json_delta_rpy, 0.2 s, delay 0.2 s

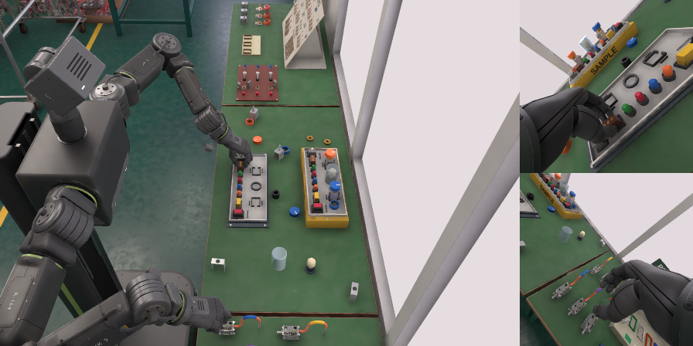R 388 -366 191, 0 0 -100, 97 25 0, 28, tips 12 19 104, 20 59 106, 5 60 105, -8 34 55, -18 33 50. L 429 254 31, 0 0 -100, -100 6 0, 10, tips 13 -29 104, 20 -52 105, 5 -50 105, -8 -36 47, -18 -34 43. Base. Camera 494 -762 1090, 0 68 -74, 100 1 1

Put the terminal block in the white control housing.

{"right": {"position": {"x": -0.4, "y": -0.3, "z": 0.0}, "grip": 0.36}, "left": {"position": {"x": -0.1, "y": -0.2, "z": -1.0}, "grip": 0.00}}
